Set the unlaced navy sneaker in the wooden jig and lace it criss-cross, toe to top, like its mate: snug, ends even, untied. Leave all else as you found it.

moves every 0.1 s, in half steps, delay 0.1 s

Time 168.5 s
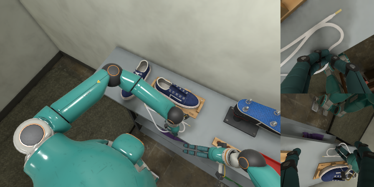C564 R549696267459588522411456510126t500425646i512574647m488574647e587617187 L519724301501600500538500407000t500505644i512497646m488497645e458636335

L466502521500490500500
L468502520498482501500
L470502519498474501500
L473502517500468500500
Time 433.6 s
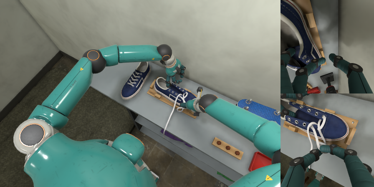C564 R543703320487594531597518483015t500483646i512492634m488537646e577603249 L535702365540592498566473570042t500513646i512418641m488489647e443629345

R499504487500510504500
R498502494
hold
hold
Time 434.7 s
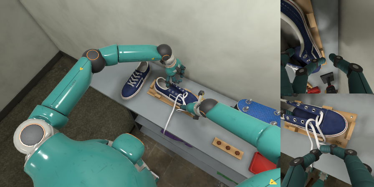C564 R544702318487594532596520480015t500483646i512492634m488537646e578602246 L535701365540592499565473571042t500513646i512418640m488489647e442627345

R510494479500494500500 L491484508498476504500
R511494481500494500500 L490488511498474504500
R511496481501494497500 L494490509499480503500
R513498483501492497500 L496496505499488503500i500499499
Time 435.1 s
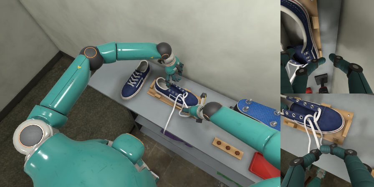C564 R546701313487594532597519484015t500483646i512492634m488537646e580601241 L533697367537593504553476581042t500513646i512419640m488489647e442624345

R512502490501490497500 L498500501498494501500
R512504497501490497500 L500502500
R509502504501492497500 L500510500
R503500505 L500516500i500498499
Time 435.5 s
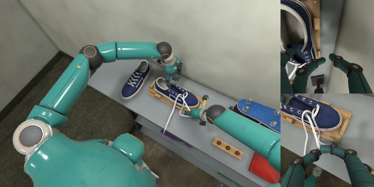C564 R549702311487594532598517491015t500483646i512492634m488537646e581602239 L532697368536593505550476584042t500513646i512418640m488489647e442624345

R500498504 L499520498i500498498
L500520500
L500516500
L500512500i500498499
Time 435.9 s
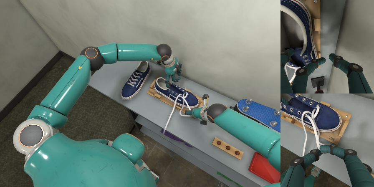C564 R549701312487594532598516492015t500483646i512492634m488537646e581602240 L532702367536593504550477583042t500513646i512418638m488489647e443626345

Li500499499
hold
Li500500499
hold
Li500501500
hold
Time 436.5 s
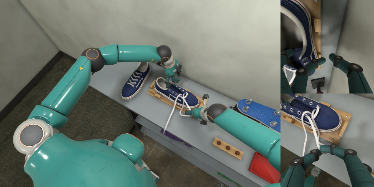C564 R549701312487594532598516492015t500483646i512492634m488537646e581602240 L532703367536593505550477583041t500513646i512420638m488489647e443627345

Li500501500
Li500501500
Li500502500
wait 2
L501494502i500501500
L501488502i500501500
L500486500
L499488498
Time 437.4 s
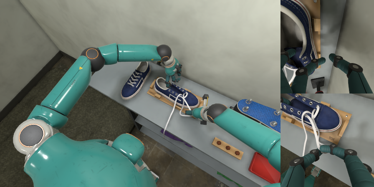C564 R549701312487594532598516492015t500483646i512492634m488537646e581602240 L532701368536593505550476583040t500513646i512422638m488489647e442625345

L500492500
hold
hold
Li500506506
hold
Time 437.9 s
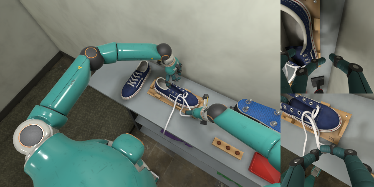C564 R549701312487594532598516492015t500483646i512492634m488537646e581602240 L532700367536593505550476583040t500513646i512422638m488489647e442625345

Li500506505
Li500507505
hold
Li500503503
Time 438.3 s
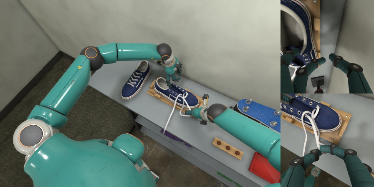C564 R549701312487594532598516492015t500483646i512492634m488537646e581602240 L532700367536593505550476583037t500513646i512429645m488489647e442625345

Li500499501
Li500497500
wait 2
R499498498 L499502498
R498494497500502500500 L499506498
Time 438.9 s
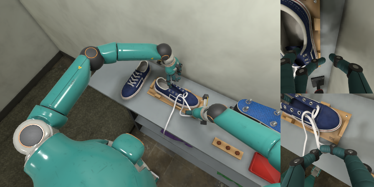C564 R549701312487594532598517492015t500483646i512492634m488537646e581602239 L532700367536593505550477583037t500513646i512427646m488489647e442625345

R496488493501506502500 L499512498
R495486492499508503500 L499514498
R495490492499506503500 L500512500
R496496493499506503500 L500508500i500500501
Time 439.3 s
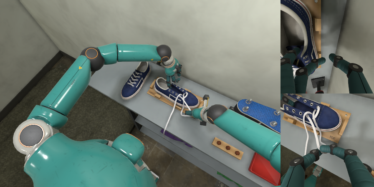C564 R548699311487594532598518488015t500483646i512492634m488537646e581600238 L532702367536593505550477583037t500513646i512427646m488489647e442626345

R497506492498506501500e497494502 Li500501501
R497512492498504501500 L500502500
R498514497 Li500502501
R501518497
